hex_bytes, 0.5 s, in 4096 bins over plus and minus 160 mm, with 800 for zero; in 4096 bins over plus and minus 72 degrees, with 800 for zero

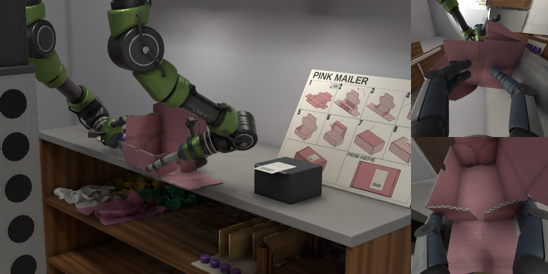R -80 446 1707, -49 51 71, 83 1 56, 126, tips 0 -76 145, 12 74 146, -12 71 147. L -201 408 1876, 70 -6 -71, 5 100 -4, 34, tips 0 29 147, 12 -23 146, -12 -23 146. Base. Camera 476, 0 21 98, 100 0 0

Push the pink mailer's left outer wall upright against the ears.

7FB81A8048008008001E18007CE7F08008207FE8008267F3800800800800800800B968007C27FD800800800800800800800800800
